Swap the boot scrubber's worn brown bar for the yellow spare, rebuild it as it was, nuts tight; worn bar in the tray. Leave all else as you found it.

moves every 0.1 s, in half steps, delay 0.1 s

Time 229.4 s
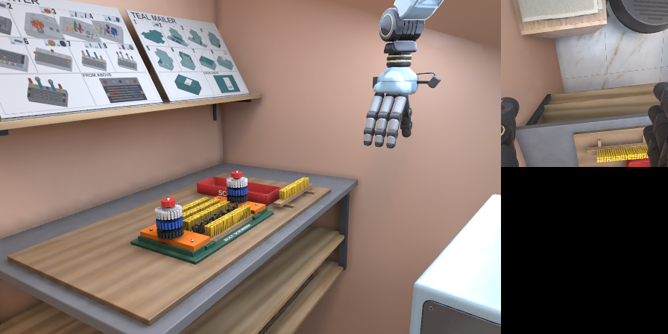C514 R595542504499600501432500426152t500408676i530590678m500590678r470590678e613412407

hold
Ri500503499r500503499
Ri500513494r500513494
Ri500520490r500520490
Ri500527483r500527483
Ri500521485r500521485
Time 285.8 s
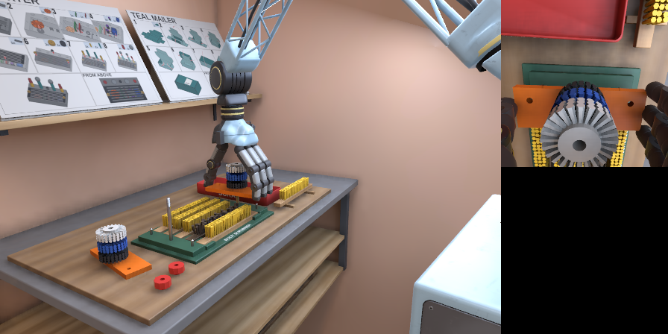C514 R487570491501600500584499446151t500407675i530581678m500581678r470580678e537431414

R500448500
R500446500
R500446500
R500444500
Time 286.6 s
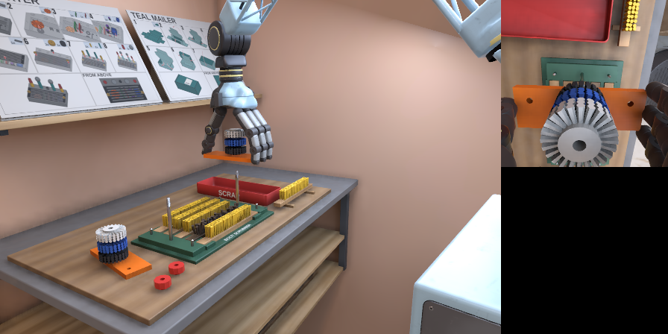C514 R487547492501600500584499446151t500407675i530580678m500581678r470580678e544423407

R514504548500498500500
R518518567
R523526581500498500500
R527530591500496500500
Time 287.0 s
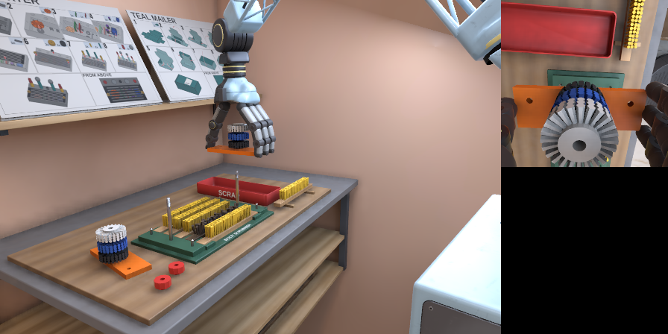C514 R491548504501600500585499447151t500407675i530580678m500581678r470580678e543429416

R526534597
R528534603502498501500
R528534603503496499500
R528532604e507566573
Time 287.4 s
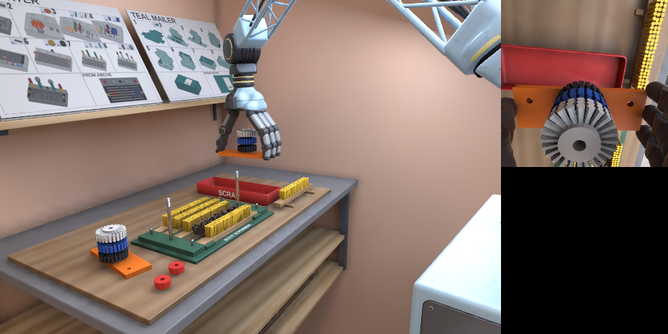C514 R496555525502600499586498449151t500407675i530580678m500581678r470580678e541442432

R528532603502496501500t500514505m500490502
R528534603
R526534597504498502500
R520540582
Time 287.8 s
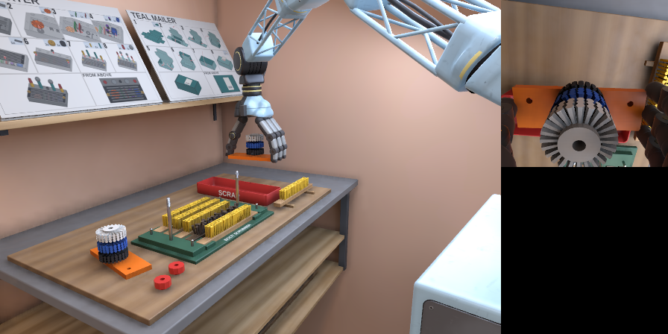C514 R502562547502600500587498451151t500406675i530580678m500581678r470580678e543459448

R518546563502498501500
R512556541502498501500
R505560522
R501552507
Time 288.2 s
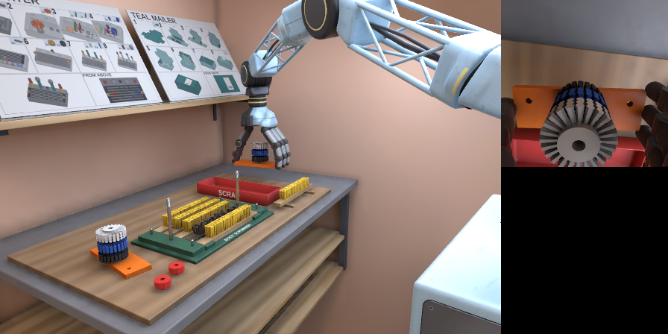C514 R505573559502600500588499452151t500406675i530580678m500580678r470580678e544473456

R499538502
R500518500
hold
hold
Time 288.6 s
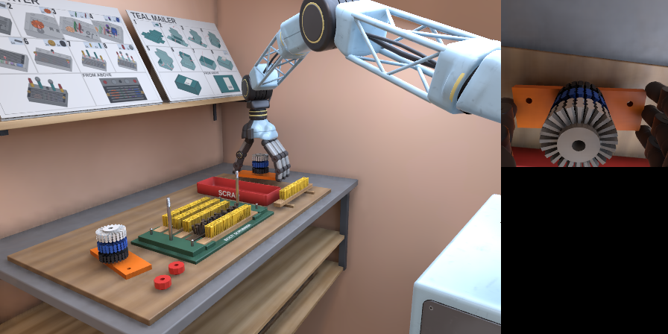C514 R505580560502600501588499452151t500406675i530580678m500580678r470580678e543475457

hold
hold
R500508500
R501516498501500498500
R501520498
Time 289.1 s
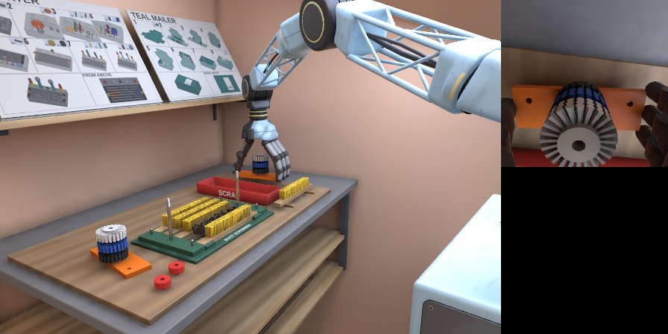C514 R505581560501600501588499452151t500406675i530580678m500580678r470580678e543475457

R501518498
R500518500
R500516500
R500508500
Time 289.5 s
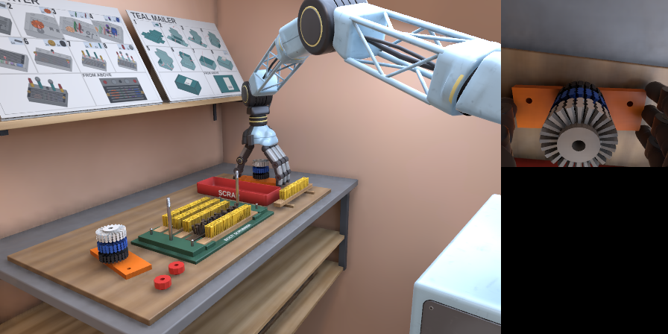C514 R506586560502600501588499452151t500406675i530580678m500580678r470580678e542477457

Rt500513505
R500502500
hold
R500498500
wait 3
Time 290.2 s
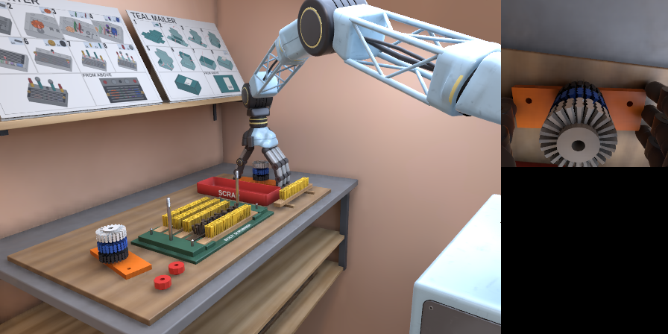C514 R506586560502600501588499452151t500406675i530580678m500580678r470579678e542477457

R500500500t500512505i500493502m500493502r500493502
R500504500t500505502i500497501m500497501r500497501
Rt500499500i500501500m500501500r500501500
R501502498500498500500
R501502498i500501500m500501500r500501500
R500498500t500500499i500501500m500501500r500502500
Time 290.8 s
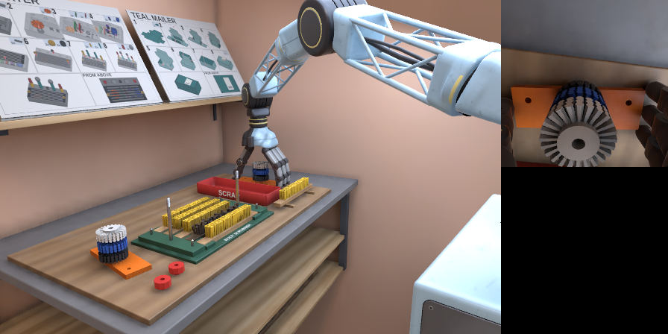C514 R506586560502600501588499453152t500403674i530581678m500581678r470580678e542477457

R500476500t500499499i500503500m500503500r500503500
R501446498t500495497i500507500m500507500r500508500
R500414496501496498500t500492495i500514497m500513497r500514497
R497400492501490498500t500491494i500514495m500514495r500514495
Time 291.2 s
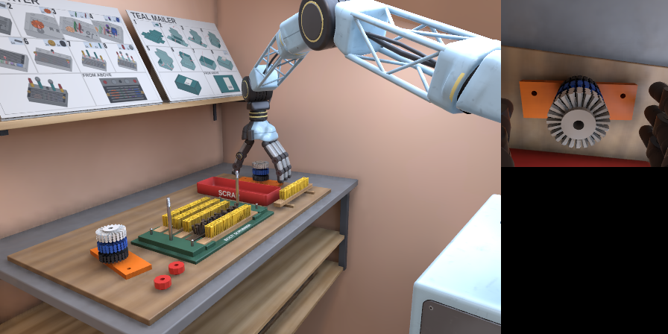C514 R506579560502600502588499453152t500401672i530587678m500587678r470587678e543474456

R492398479498470499500t500495497
R489406460498446499500t500499499r500505497
R483432444498426499500t500501501
R479458436496412498500t500502501
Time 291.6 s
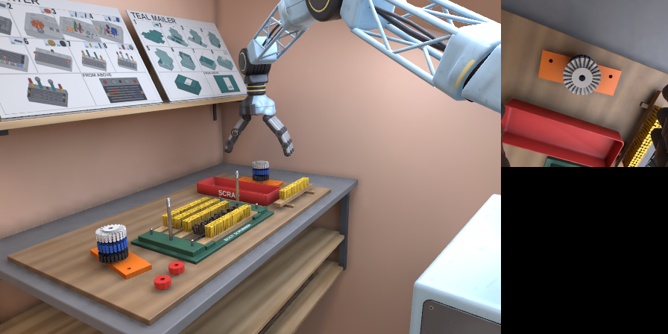C514 R503557552502600503599498489152t500396669i530599673m500599673r470599673e546457447

R477480430496406500500t500503502
R477492428496402500500e530446472
R478496427496400498500e531452475
R477498428496402498500
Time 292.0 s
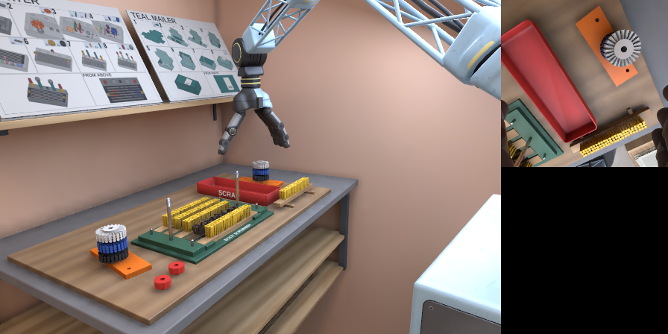C514 R499554538501600502587498550152t500398670i530599673m500599673r470599673e550448442

R476500426496400500500
R477500424496398500500
R479498425496398498500
R477498424496396498500
